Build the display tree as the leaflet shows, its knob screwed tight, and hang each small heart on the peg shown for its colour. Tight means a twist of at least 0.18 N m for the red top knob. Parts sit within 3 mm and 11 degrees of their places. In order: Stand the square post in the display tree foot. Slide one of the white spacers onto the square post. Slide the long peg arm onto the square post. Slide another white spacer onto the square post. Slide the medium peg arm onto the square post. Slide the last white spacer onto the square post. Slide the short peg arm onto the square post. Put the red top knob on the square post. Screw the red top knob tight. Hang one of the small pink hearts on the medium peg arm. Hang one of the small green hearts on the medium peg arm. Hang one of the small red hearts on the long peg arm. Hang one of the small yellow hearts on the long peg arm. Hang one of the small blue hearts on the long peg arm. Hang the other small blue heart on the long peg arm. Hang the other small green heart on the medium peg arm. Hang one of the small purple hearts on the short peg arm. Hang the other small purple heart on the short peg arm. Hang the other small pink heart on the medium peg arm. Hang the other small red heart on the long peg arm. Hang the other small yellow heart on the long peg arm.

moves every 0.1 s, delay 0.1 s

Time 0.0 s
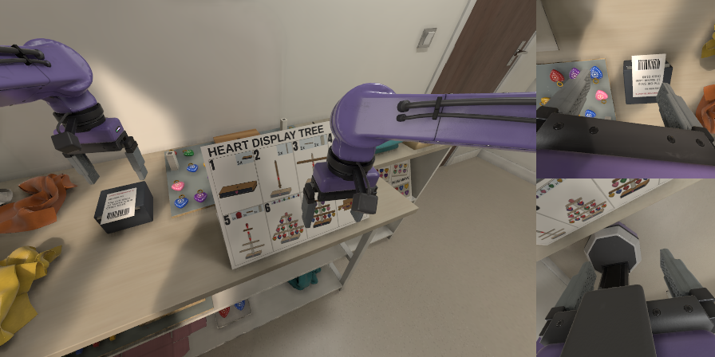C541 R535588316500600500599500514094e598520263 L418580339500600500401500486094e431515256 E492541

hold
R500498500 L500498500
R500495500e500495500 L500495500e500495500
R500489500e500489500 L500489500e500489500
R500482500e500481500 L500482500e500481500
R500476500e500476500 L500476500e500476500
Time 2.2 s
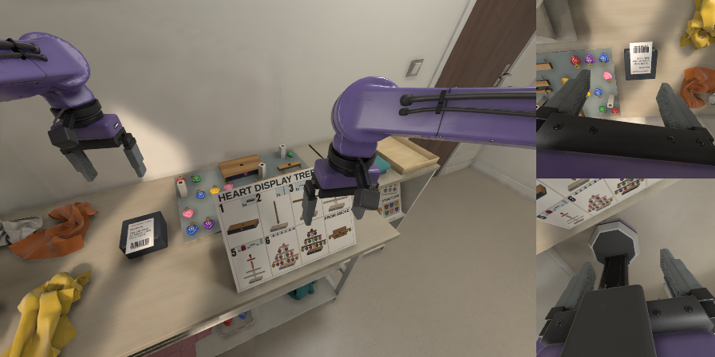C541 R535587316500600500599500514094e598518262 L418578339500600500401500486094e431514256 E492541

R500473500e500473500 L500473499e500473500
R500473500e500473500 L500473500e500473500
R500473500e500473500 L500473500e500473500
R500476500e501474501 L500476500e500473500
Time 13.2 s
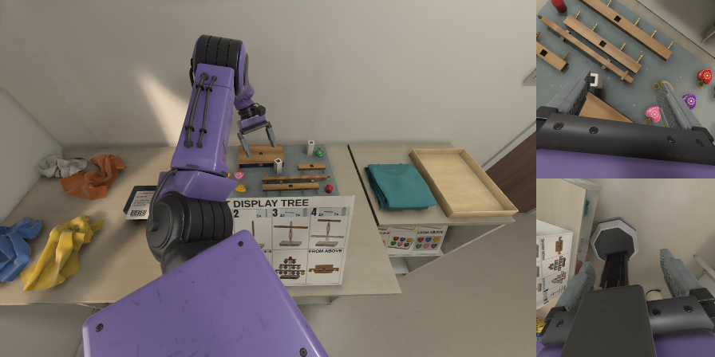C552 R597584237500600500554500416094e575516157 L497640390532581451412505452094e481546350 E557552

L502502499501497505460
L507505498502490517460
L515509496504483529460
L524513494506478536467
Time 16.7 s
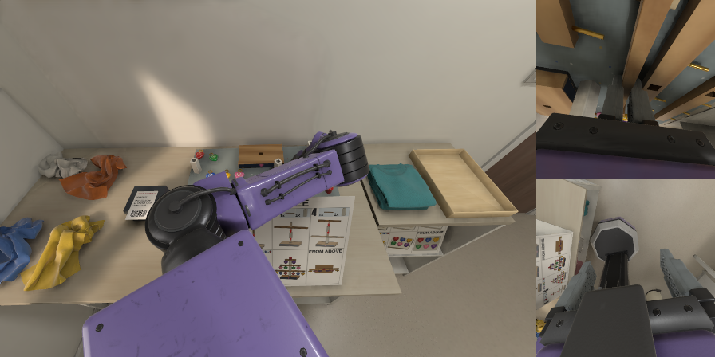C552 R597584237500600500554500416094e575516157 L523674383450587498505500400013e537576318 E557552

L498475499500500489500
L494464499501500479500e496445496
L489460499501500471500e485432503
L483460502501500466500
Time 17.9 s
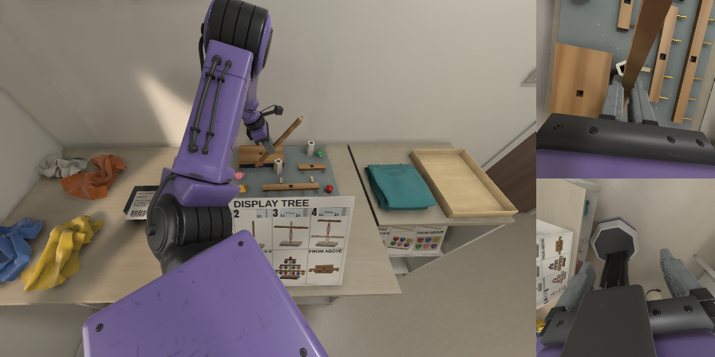C552 R597584237500600500554500416094e575516157 L505641399551586502504500400013e484533342 E557552

L474483551502500463500e416547528
L479493544502500464500e426560524
L484502535502500468500
L490505521501499478500
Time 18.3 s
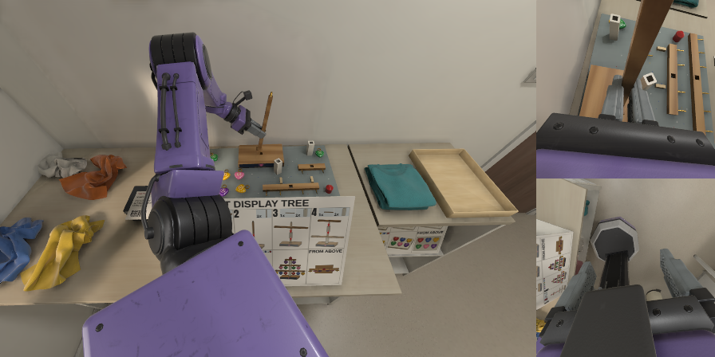C552 R597584236500600500554500416094e575516156 L498638414581558502503499400013e459550350 E557552

L495503511
L499500503501499496500
hold
hold
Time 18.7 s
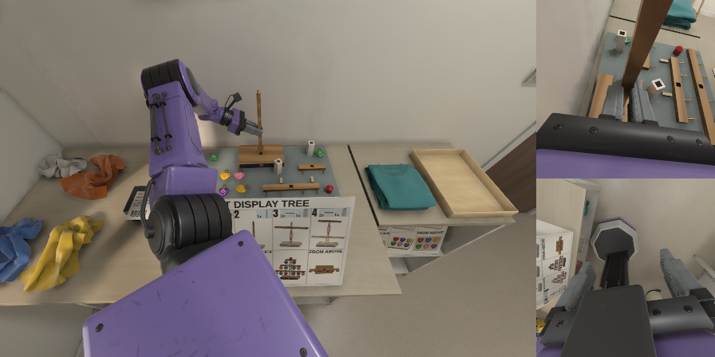C552 R597584237500600500554500416094e575516157 L496639417587550504504500400013e453557351 E557552

hold
L500504502500499501500
L500508502
L500511501
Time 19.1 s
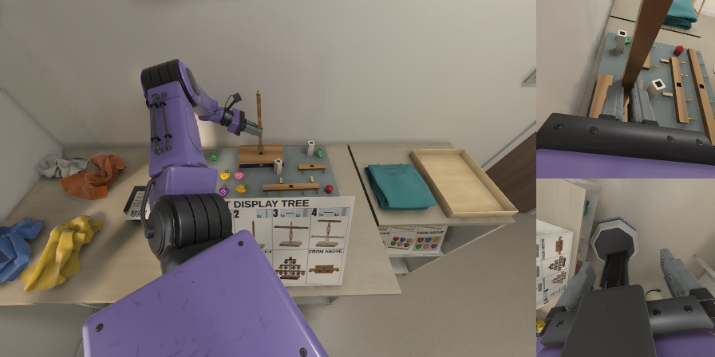C552 R597584236500600500554500416094e575516156 L496640417586550504505500400013e454558351 E557552

L500511500
L500512500
L500513500
L500514500
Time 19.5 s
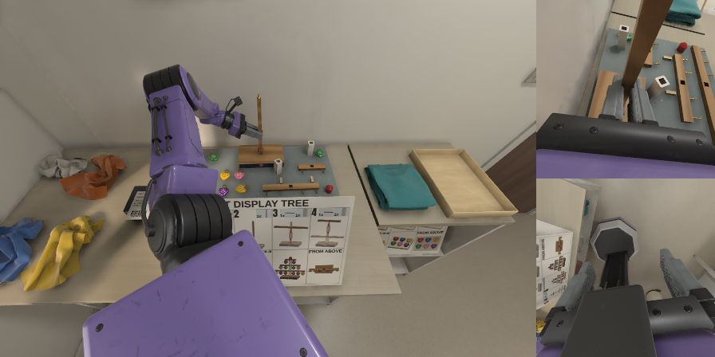C552 R597584237500600500554500416094e575516157 L496644417586550505505500400013e453561352 E557552

L500513500
L500509500
hold
hold
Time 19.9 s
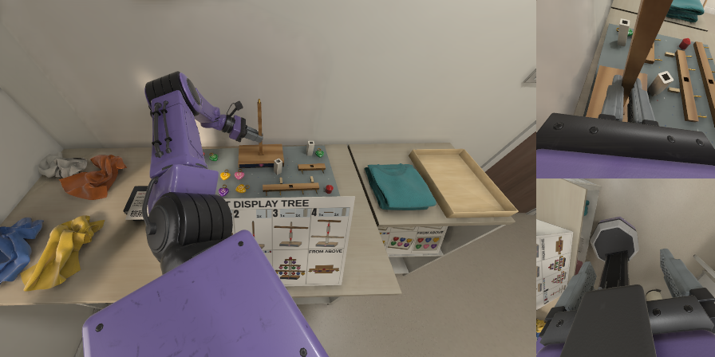C552 R597584237500600500554500416094e575516156 L496648417586550505505500400013e452564352 E557552

hold
L500500500500500500514
hold
hold
hold
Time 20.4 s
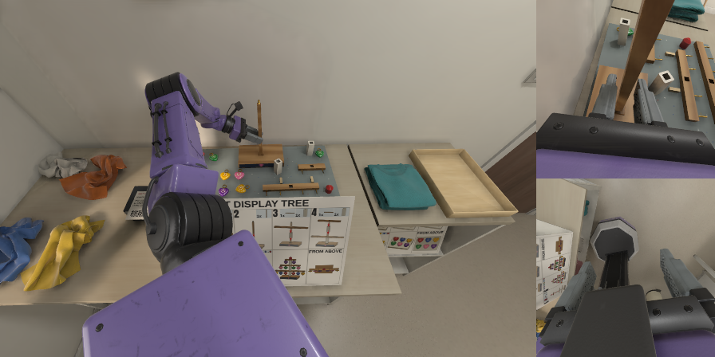C552 R597584237500600500554500416094e575516157 L496648417586550505505500400027e452564352 E557552

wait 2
L487495498504501501500
L475490495510504503500
L475488487524511506500
L486490477537519509500
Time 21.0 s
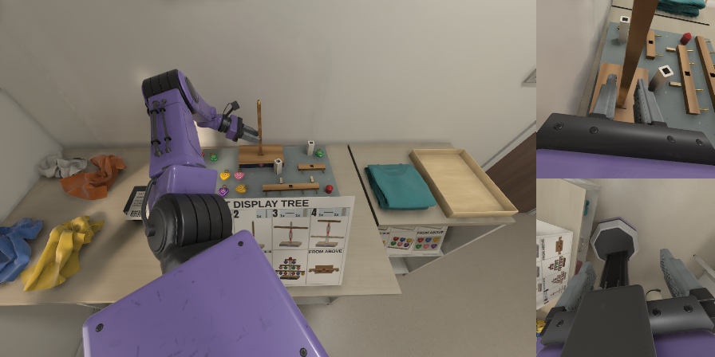C552 R597584236500600500554500416094e575516156 L490645416585552506501510401027e451560351 E557552

L499494468547524512500e514455490
L507497463550527514500e519454488
L512500463550528515500e527459489
L516501465550530516500e528464489
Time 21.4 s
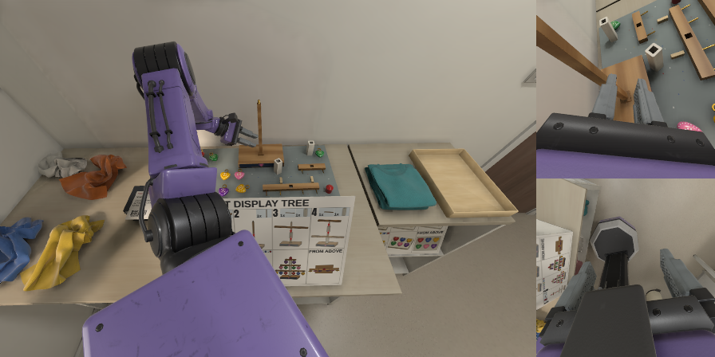C552 R597584237500600500554500416094e575516157 L491644405580559514470558425027e457545347 E557552

L518504468549531517500e526471490
L519505472548532519500
L520506477546533520500
L521506481545533521500
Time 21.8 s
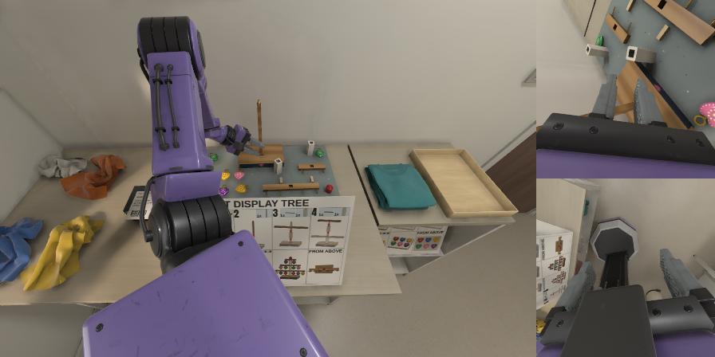C552 R597584237500600500554500416094e575516157 L497645395573565522438576481027e465536344 E557552

L522507486544534522500e522488494
L521509491543535523500e525491496
L520510497542536525500e530495498
L518511501541536526500e532498499
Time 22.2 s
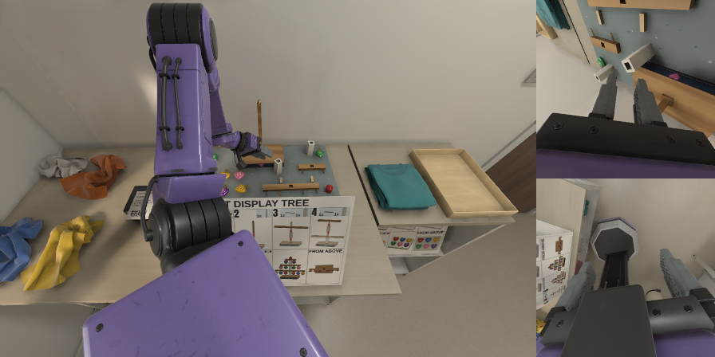C552 R597584237500600500554500416094e575516157 L505648392565570528426552543027e472533343 E557552

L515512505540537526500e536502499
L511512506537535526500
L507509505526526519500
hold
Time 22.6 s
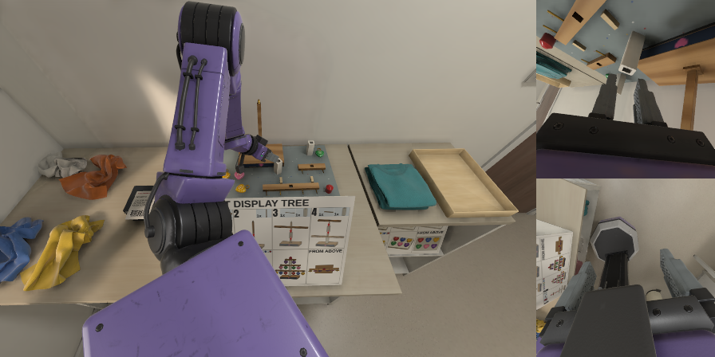C552 R597584237500600500554500416094e575516157 L509652394557574535443505582027e484533342 E557552

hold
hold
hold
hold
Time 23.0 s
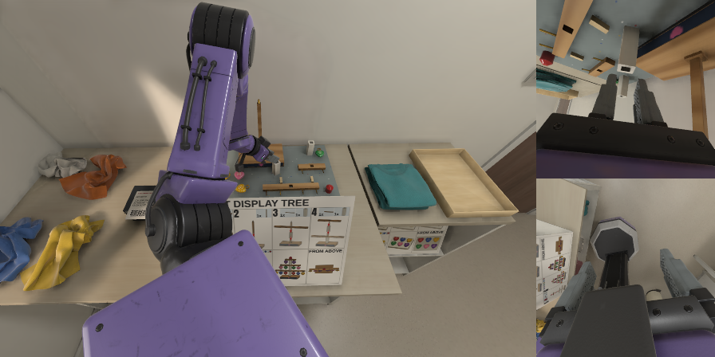C552 R597584237500600500554500416094e575516157 L509652394556575536446500584027e485534342 E557552

L501512500500500500517
L503523500
L505530501
L506528503
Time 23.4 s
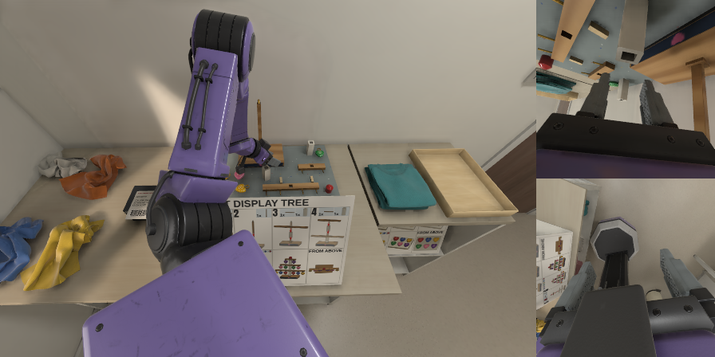C552 R597584237500600500554500416094e575516157 L510658394556575536447500585044e485538345 E557552

L506523503
L505518502
L503511501
hold
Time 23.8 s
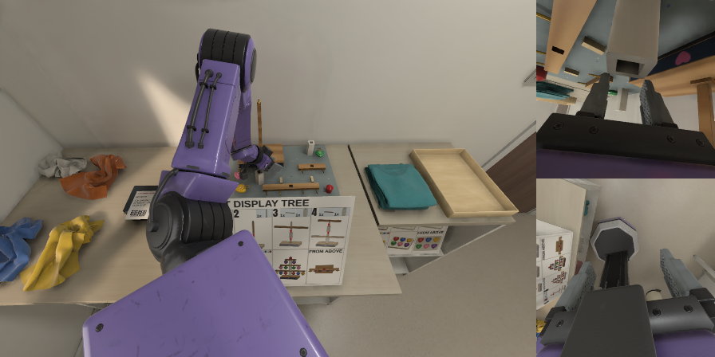C552 R597584237500600500554500416094e575516156 L512664395556575536447500584044e485544348 E557552

hold
hold
L496487497
L490475493
L479466485
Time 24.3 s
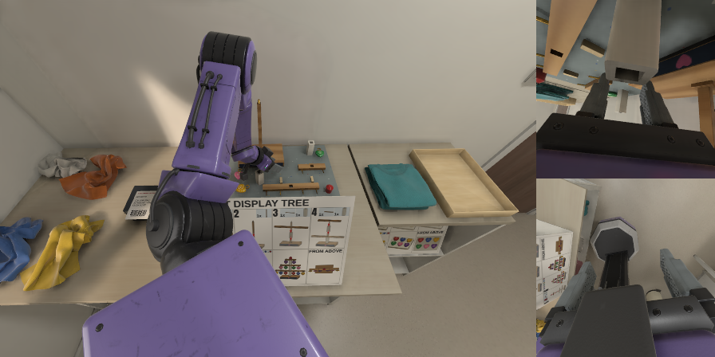C552 R597584236500600500554500416094e575516156 L511663394556575536446500584044e485541347 E557552

L469466477
L460472470
L457480468
L461492470500501499500
